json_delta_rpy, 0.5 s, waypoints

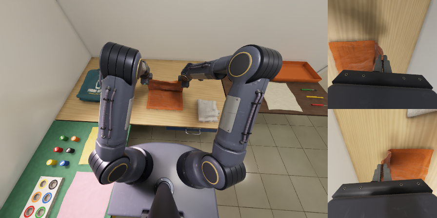R 610 -107 942, 49 -1 -87, -87 1 -49, 6. L 623 151 941, 49 -1 -87, 87 -1 49, 3. Base. Head 3 60. Camera 40 3 1545, 49 3 -87, 5 -100 0

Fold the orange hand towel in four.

{"right": {"position": {"x": -36.4, "y": 2.2, "z": -44.9}, "rotation": {"roll": 0.0, "pitch": -3.8, "yaw": 0.1}, "grip": 0.07}, "left": {"position": {"x": -36.2, "y": 2.8, "z": -42.9}, "rotation": {"roll": -0.2, "pitch": -4.3, "yaw": 0.0}, "grip": 0.00}, "head": {"pan": 0.2, "tilt": 0.0}}
